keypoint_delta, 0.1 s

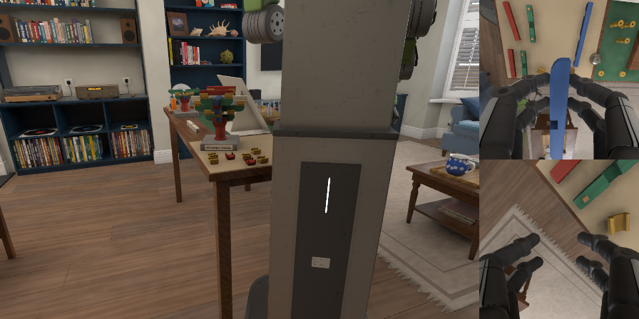R 605 272 1204, 0 100 0, -94 0 35, 48, tips 18 -32 146, 18 32 147, -18 32 147, -18 -31 147. L 412 16 1242, -3 100 7, -37 -8 93, 18, tips 18 17 146, 18 -17 146, -18 -18 146, -18 17 146. Base. Camera 1158, 0 33 94, 100 1 0

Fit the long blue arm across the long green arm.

R500500500504499499495500502t500500500i500499500m500500500r500500500 L495507497488484540476493569t500487495i500521491m500520491r500480491 B500500500
